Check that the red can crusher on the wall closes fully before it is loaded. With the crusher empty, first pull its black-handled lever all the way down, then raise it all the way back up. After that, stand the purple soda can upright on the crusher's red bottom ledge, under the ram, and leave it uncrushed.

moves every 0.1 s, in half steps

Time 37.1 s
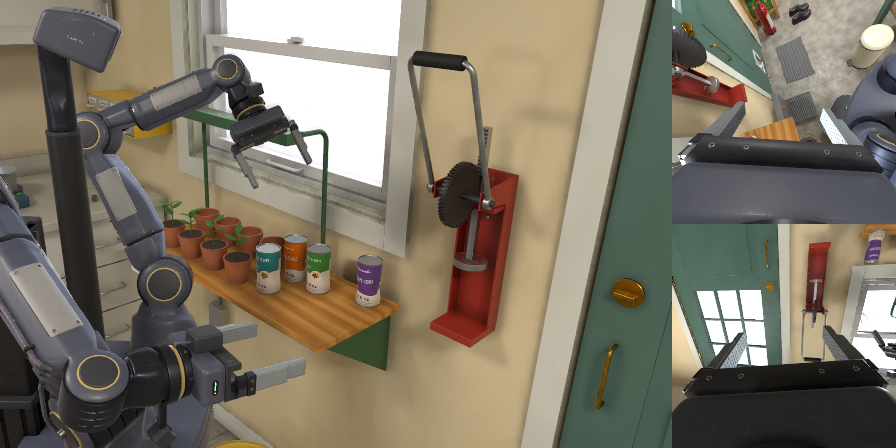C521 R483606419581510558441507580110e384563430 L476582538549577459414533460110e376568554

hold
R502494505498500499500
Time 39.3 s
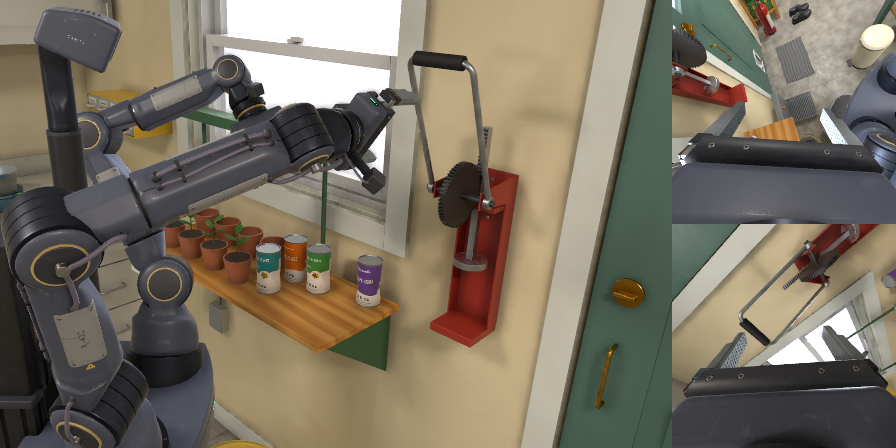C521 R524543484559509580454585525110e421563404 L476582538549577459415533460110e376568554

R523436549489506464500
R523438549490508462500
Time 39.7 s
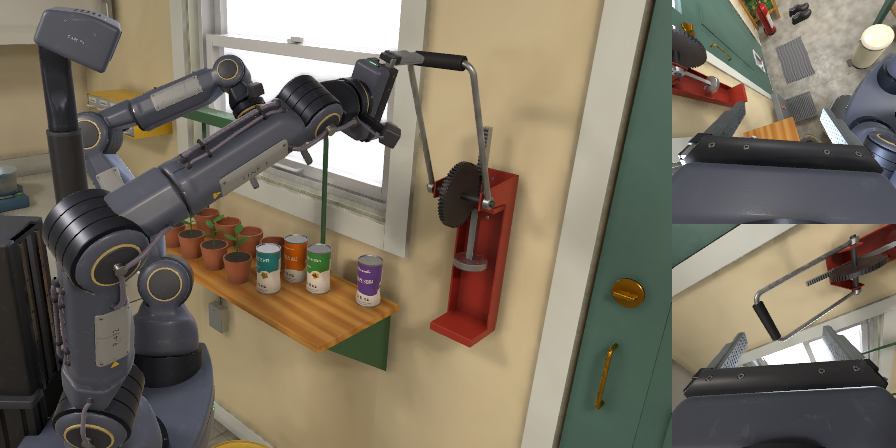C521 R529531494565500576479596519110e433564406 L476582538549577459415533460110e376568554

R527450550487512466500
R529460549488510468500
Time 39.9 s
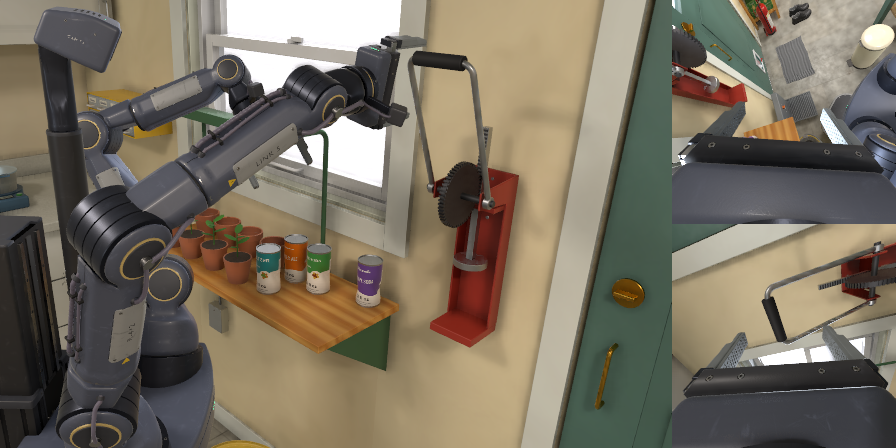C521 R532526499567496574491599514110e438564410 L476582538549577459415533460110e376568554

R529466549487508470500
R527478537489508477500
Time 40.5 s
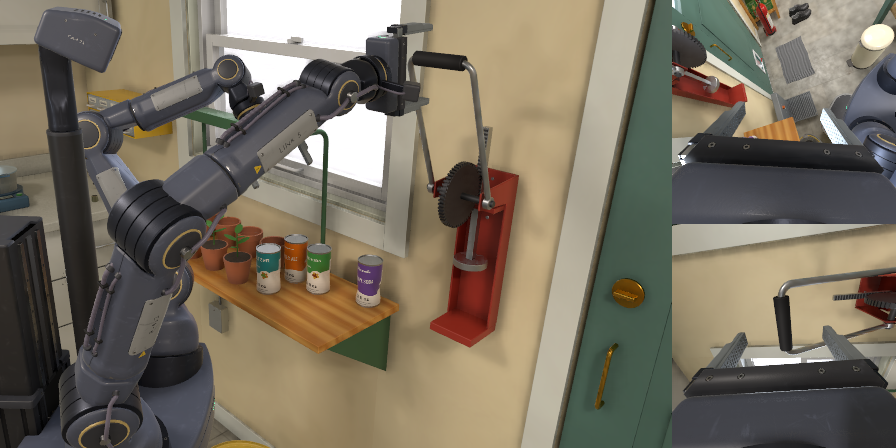C521 R538522507569491572506600507110e446564419 L476582538549577459414533460110e376568554

R498498499
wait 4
R496498499
R494498498
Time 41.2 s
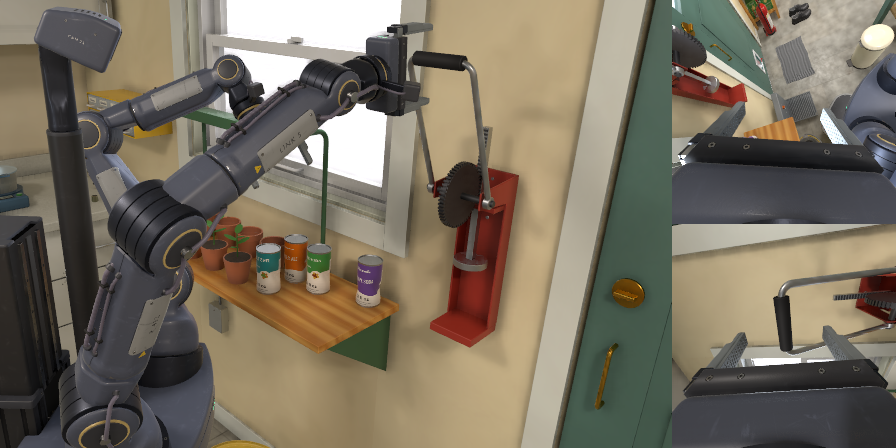C521 R538522507569491572506600507110e446564419 L476582538549577459414533460110e376568554

hold
R497498497
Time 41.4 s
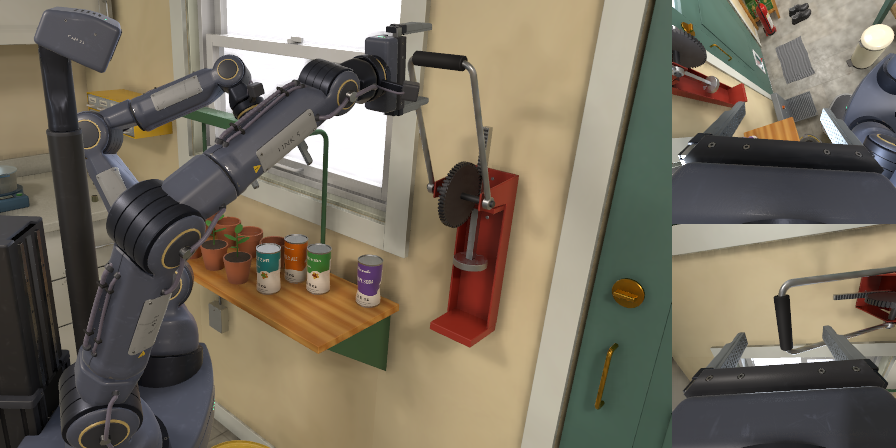C521 R538522507569491572506600507110e446564419 L476582538549577459414533460110e376568554

hold
R498498499498500499460
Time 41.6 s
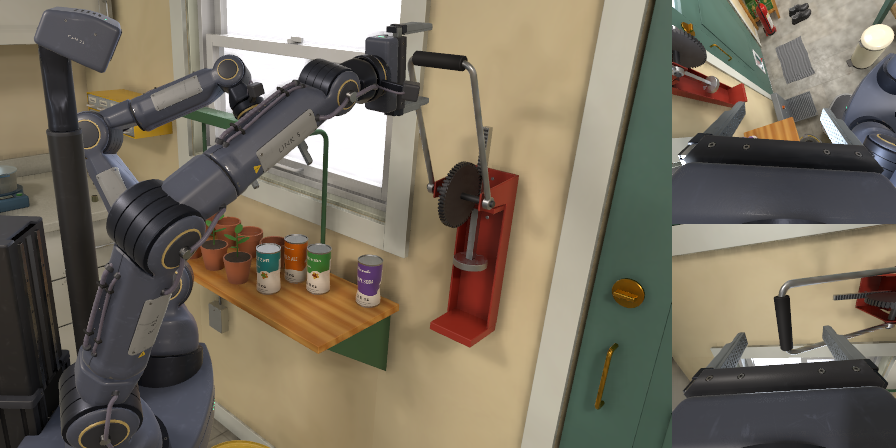C521 R538522507569491572506600507110e446564419 L476582538549577459414533460110e376568554

R501498504498500499460
R509498512500500500460
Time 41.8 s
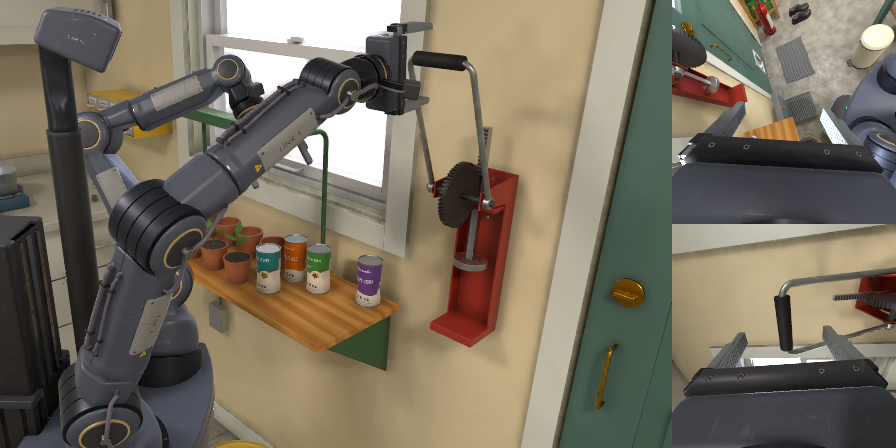C521 R538522508569492572506600506110e446564419 L476582538549577459414533460110e376568554

R521496524
R536494541
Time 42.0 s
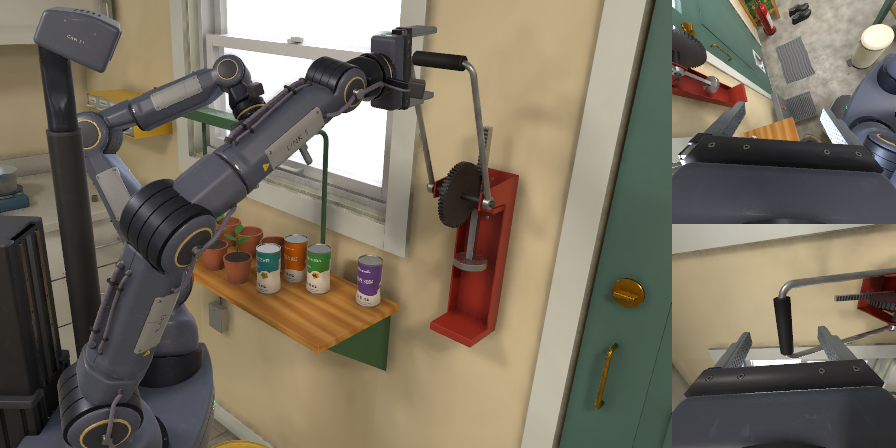C521 R541521510569492572506600506089e449565422 L476582538549577459414533460110e376568554

R543494547500500500460
R540494544501502498468
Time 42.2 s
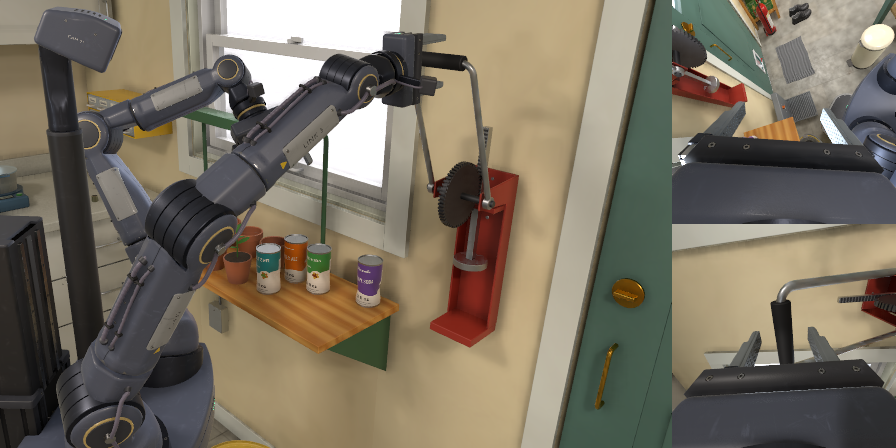C521 R546521516569492572505600506060e454567428 L476582538549577459414533460110e376568554

R528494533
R517494523
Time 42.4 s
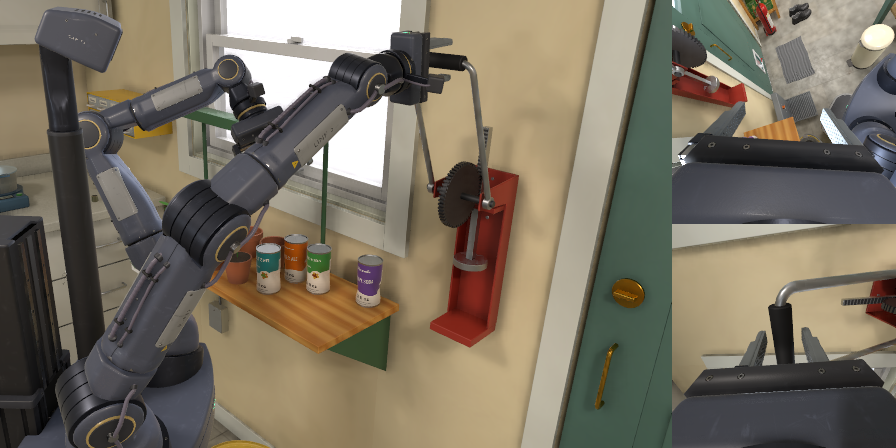C521 R549521519570491571506600506050e458568434 L476582538549577459414533460110e376568554

R509496510
R503496503
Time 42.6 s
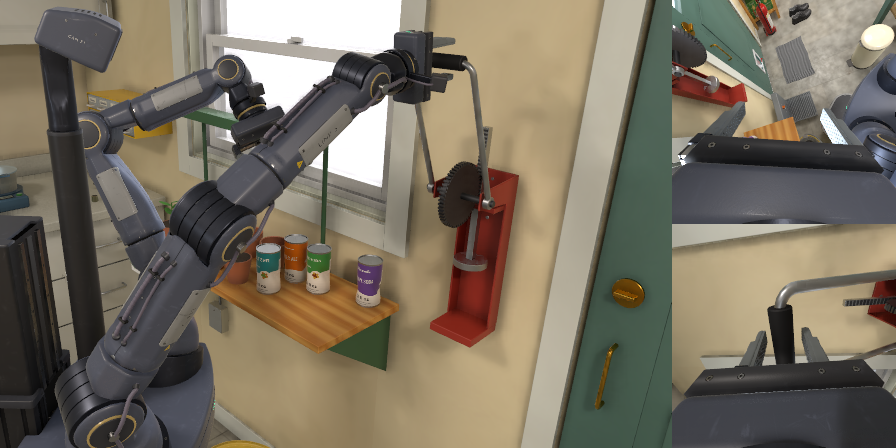C521 R550520520570491571506600506050e459570437 L476582538549577459414533460110e376568554

hold
R497498497500500500460
R497498497500500500460
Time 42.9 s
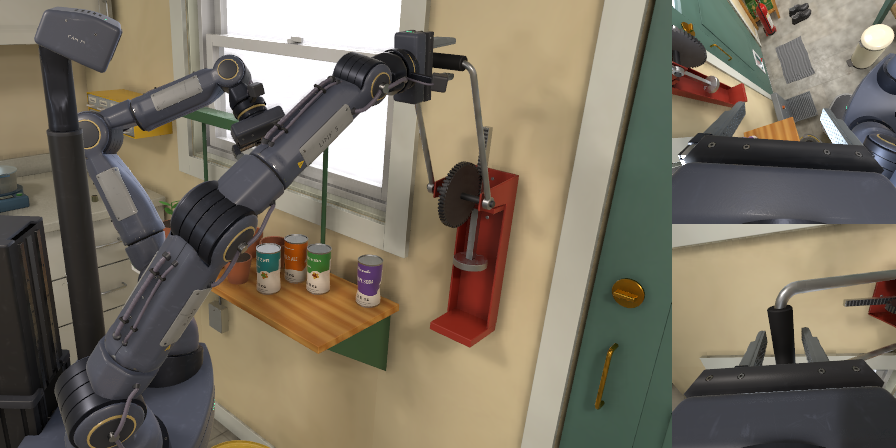C521 R550520520570491571506600506050e460570437 L476582538549577459414533460110e376568554

R497498497500500500460
hold
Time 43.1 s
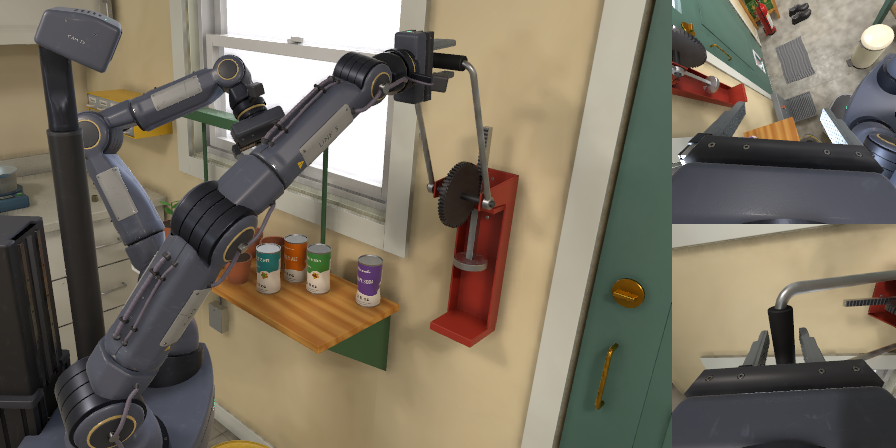C521 R550520520570491571506600506043e460570437 L476582538549577459414533460110e376568554

R496498499500500500464
hold
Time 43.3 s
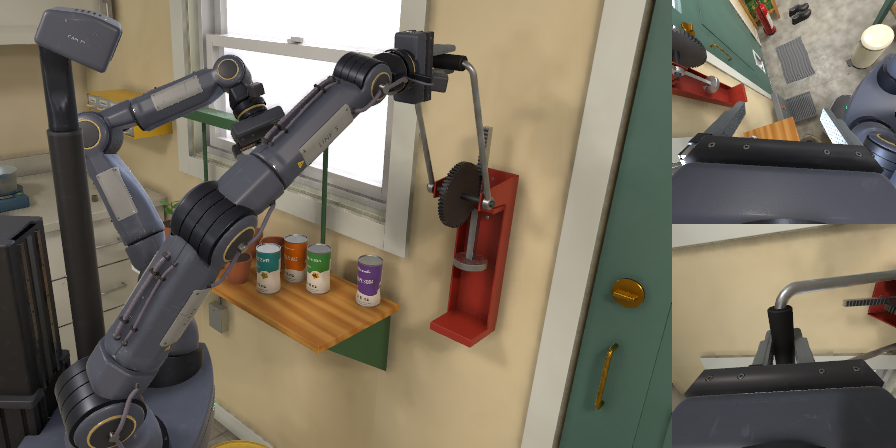C521 R550520520570491571506600506026e460570437 L476582538549577459414533460110e376568554

hold
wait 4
R489502490499500502500
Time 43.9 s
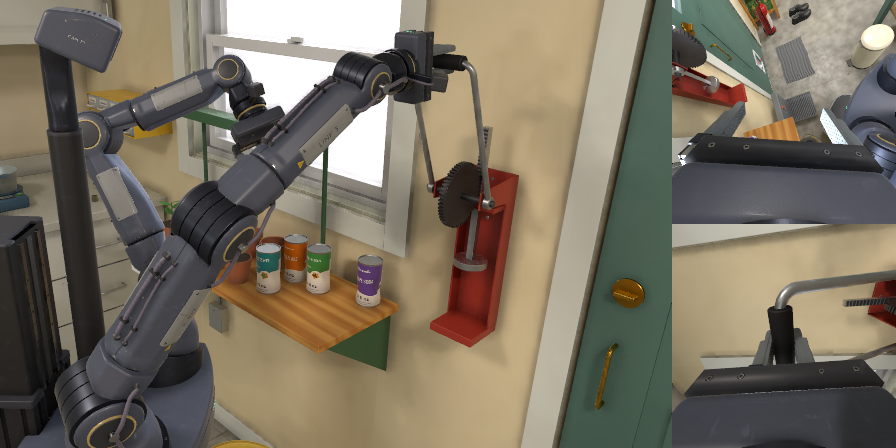C521 R550520520570491571506600506026e460570437 L476582538549577459414533460110e376568554

R480510480
R463526461494500506500
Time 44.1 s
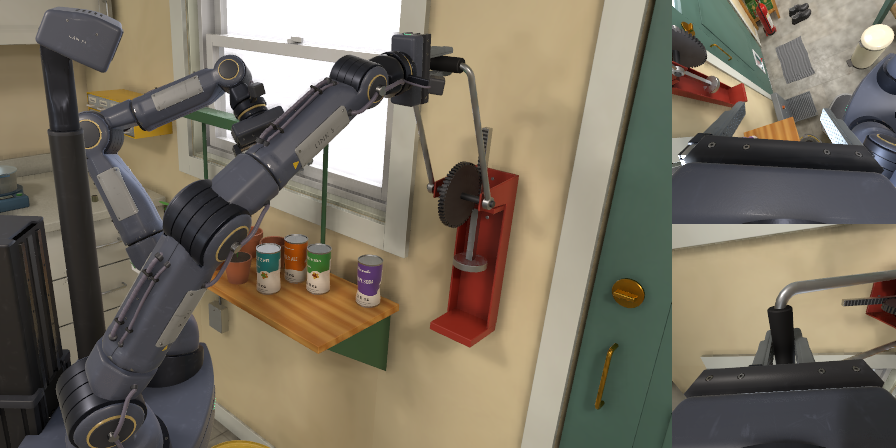C521 R548522518570491571506600506026e458568434 L476582538549577459414533460110e376568554

R447542447490500509500e450478421
R439558438490500511500e436480411
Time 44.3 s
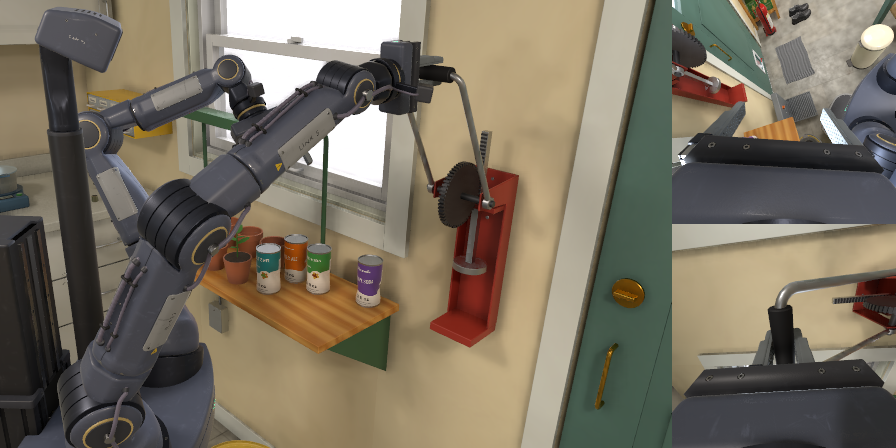C521 R543526512570496571503600502026e452566426 L476582538549577459414533460110e376568554

R437570437487500512500e426482416
R441580441487500512500
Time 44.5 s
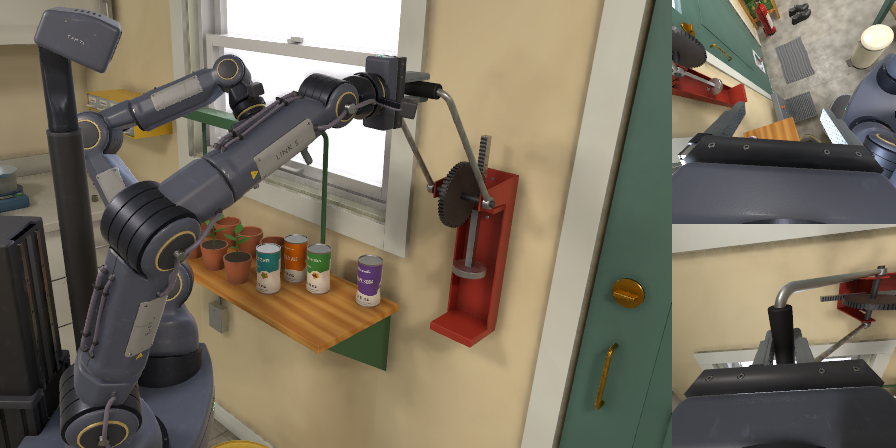C521 R538531508570499571501600501026e445564417 L476582538549577459414533460110e376568554

R442588443486498514500
R448596450486500514500
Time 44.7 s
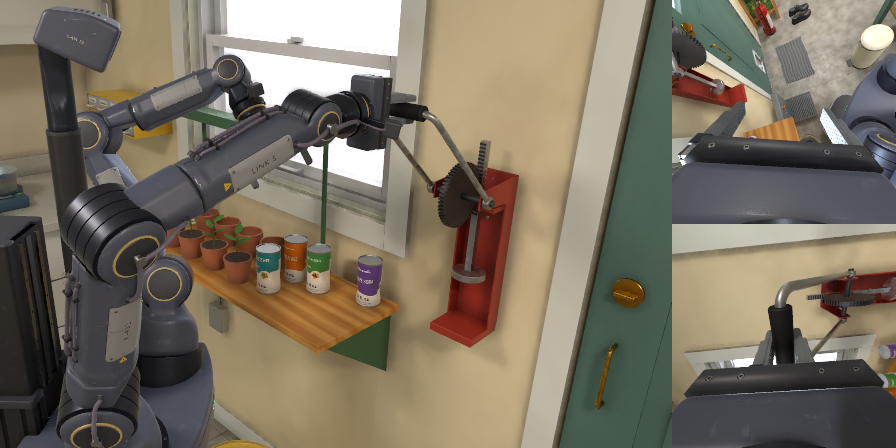C521 R531542500570506571496600496025e436563410 L476582538549577459414533460110e376568554

R454600456486500514500
R458604462486500514500
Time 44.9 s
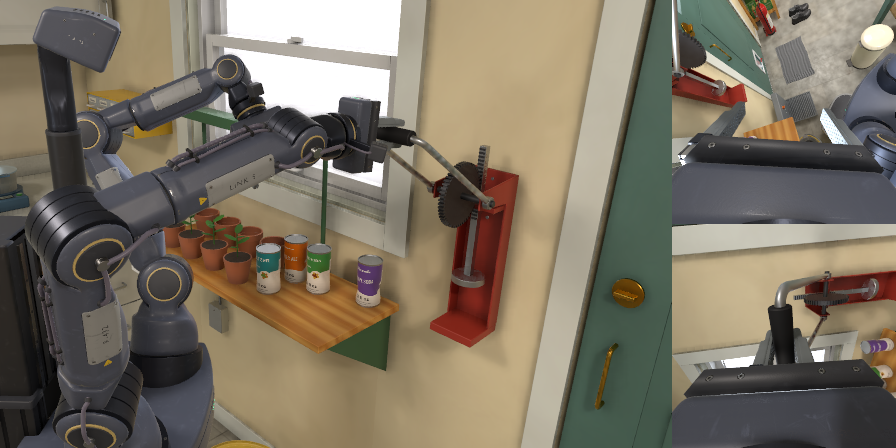C521 R526552495570511571492599492026e428563406 L476582538549577459414533460110e376568554

R465608466486498514500
R470612472485498514500
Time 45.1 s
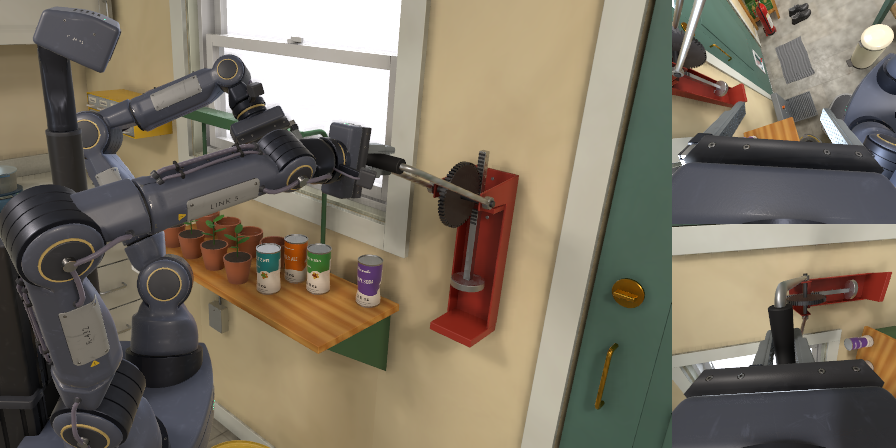C521 R523563492569517570488599488025e421562405 L476582538549577459414533460110e376568554

R476612479486498514500
R481618483486500514500
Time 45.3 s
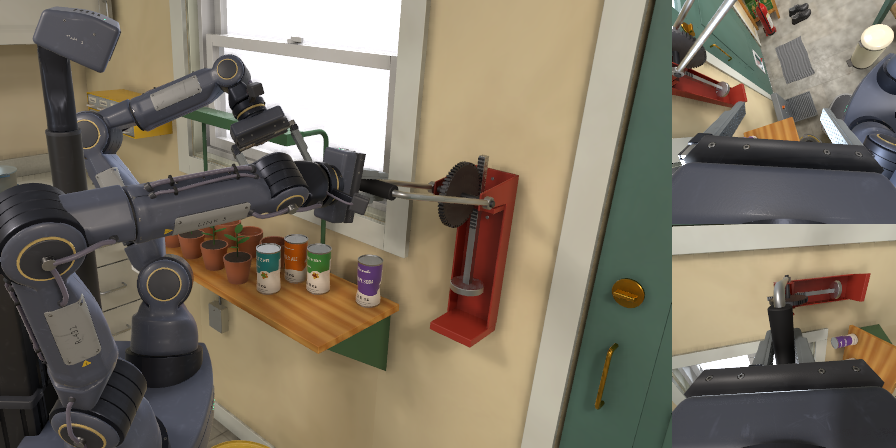C521 R521571490569521570486598485026e416562405 L476582538549577459414533460110e376568554

R485620488486500514500
R491616495487498512500
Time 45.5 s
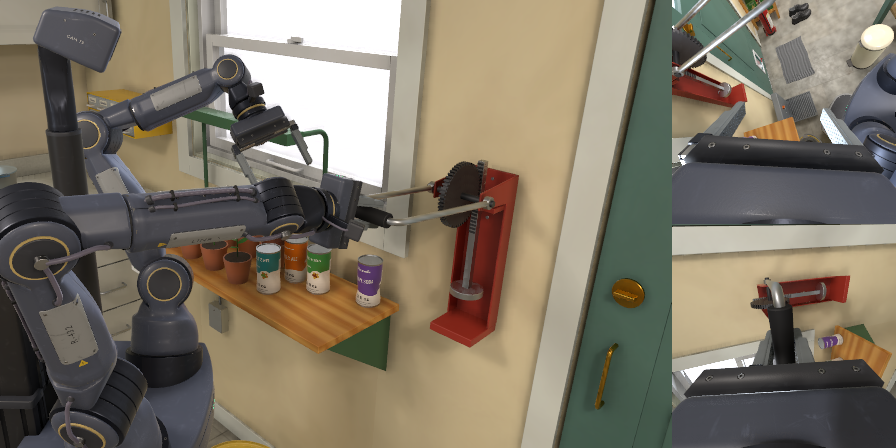C521 R519586489568528568481596480025e415562405 L476582538549577459414533460110e376568554

R497618501487498512500
R504620506486498514500
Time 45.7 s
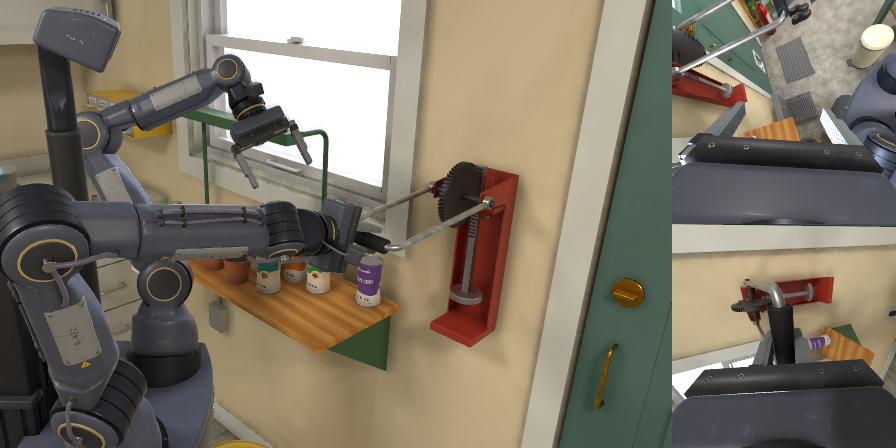C521 R520598489566533567477594476026e418562405 L476582538549577459414533460110e376568554

R509616512486500514500
R515616516487500512500
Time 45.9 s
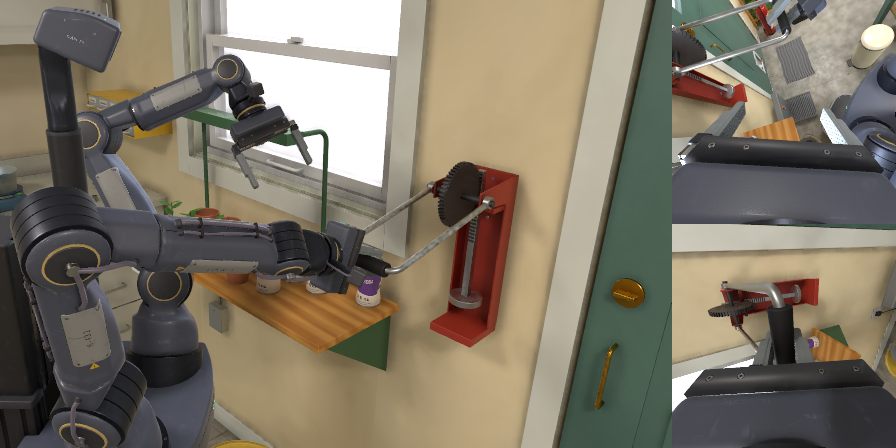C521 R521607490565538566474593473026e424563404 L476582538549577459414533460110e376568554

R520610522489498513500
R523604525489498513500
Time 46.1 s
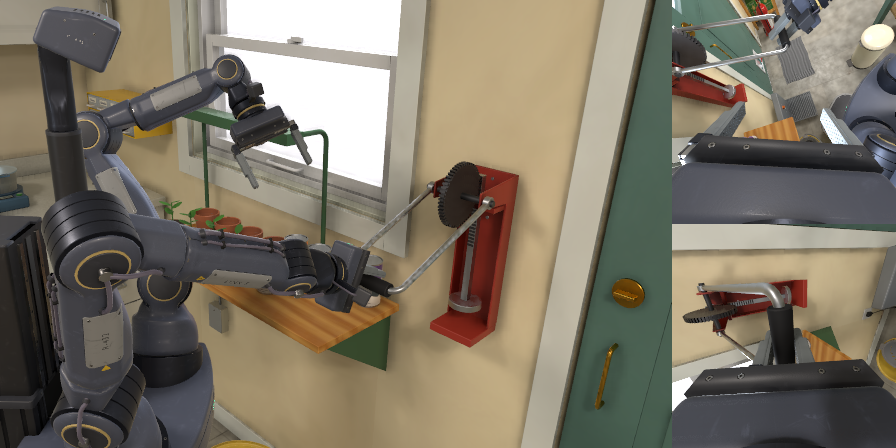C521 R523618492564542565471591470026e432564405 L476582538549577459415533460110e376568554

R525590526490500511500
R520566522492500510500
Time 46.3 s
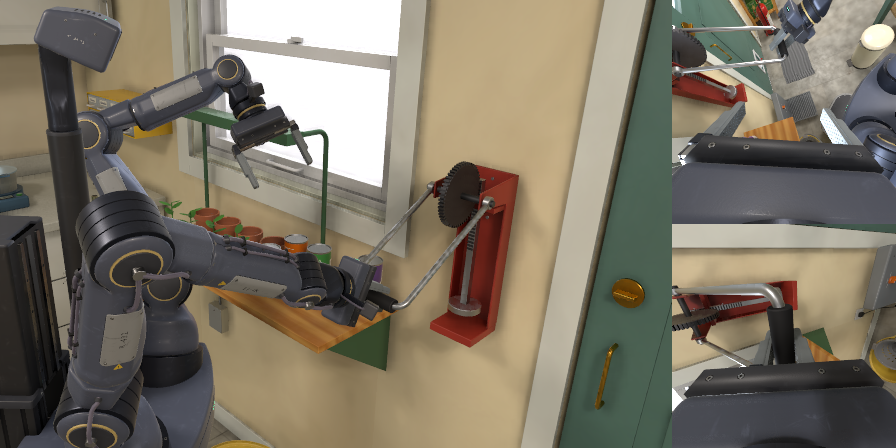C521 R526629496562547563468588466026e440565409 L476582538549577459414533460110e376568554

R515546516494500506500
R510532512496500505500
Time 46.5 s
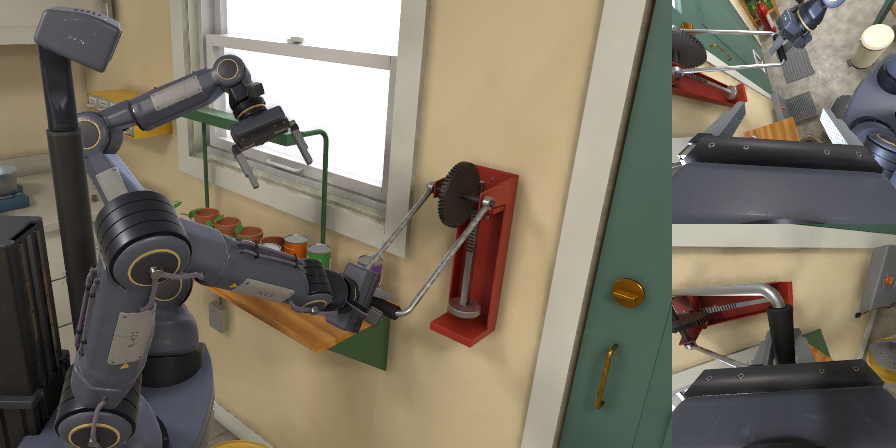C521 R528633497561548562466588465026e444565411 L476582538549577459414533460110e376568554

R508522507
R503512503
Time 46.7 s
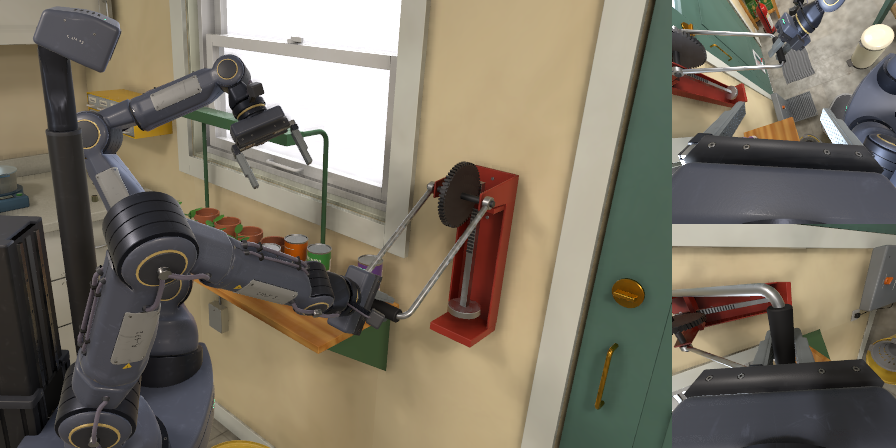C521 R528634498561549562466587465026e446566412 L476582538549577459414533460110e376568554

hold
hold
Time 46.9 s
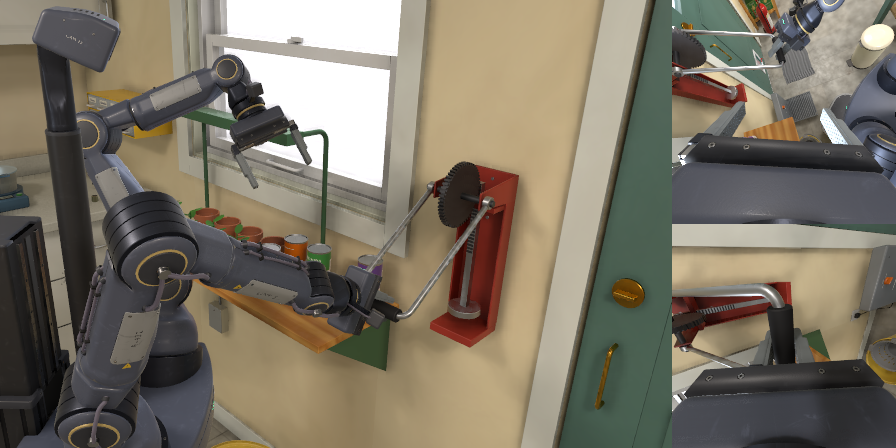C521 R528634498561549562466587465026e446566412 L475582538549577459415533460110e376568554

R497498497
R491484490499500502500
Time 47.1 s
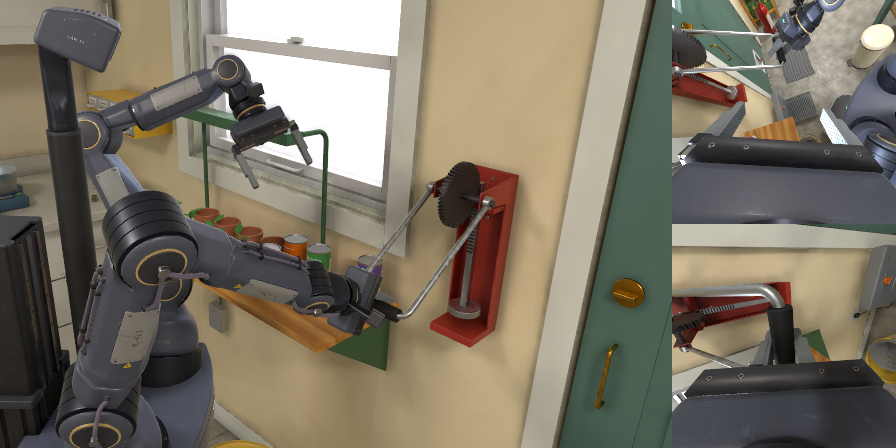C521 R528634498561549562466587465026e446566412 L476582538549577459414533460110e376568554

R480456480503500499500
R471424468508500494500
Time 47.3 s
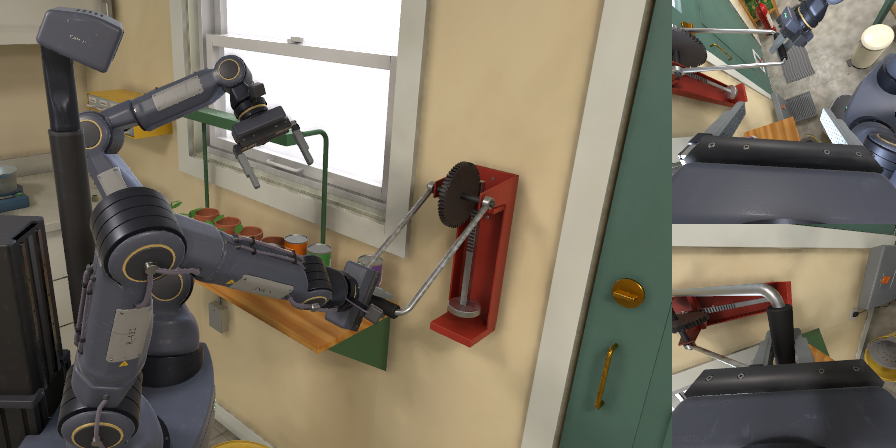C521 R526630496561549562466587465026e442565411 L476582538549577459414533460110e376568554

R468398465512500490500
R471390468513502488500
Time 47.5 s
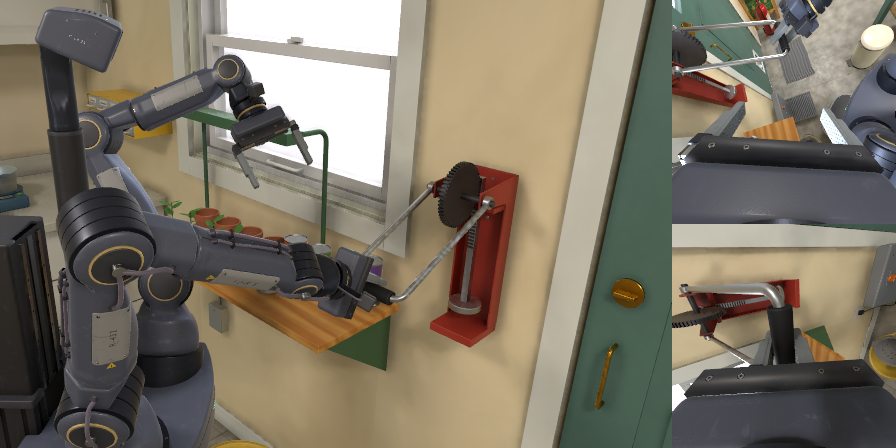C521 R523623493561547564468589467026e434564407 L476582538549577459414533460110e376568554

R476378472514502486500
R482376479514502486500
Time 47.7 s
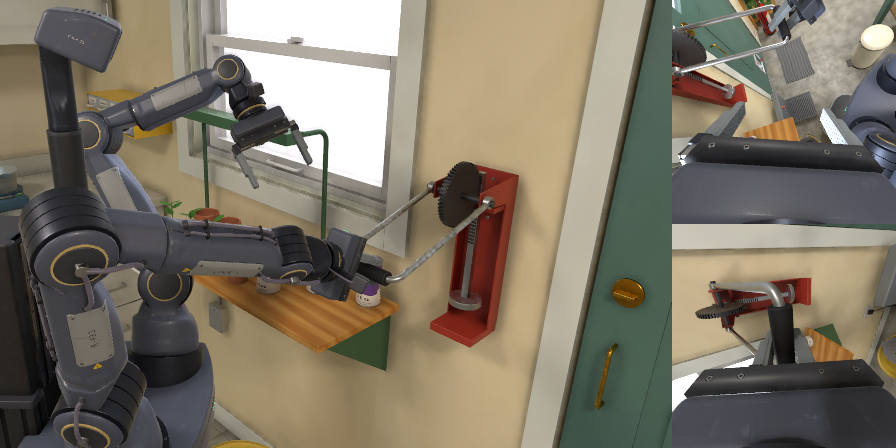C521 R520609490564540566472592471026e426563405 L476582538549577459414533460110e376568554

R490376488515502486500
R496372494515502486500
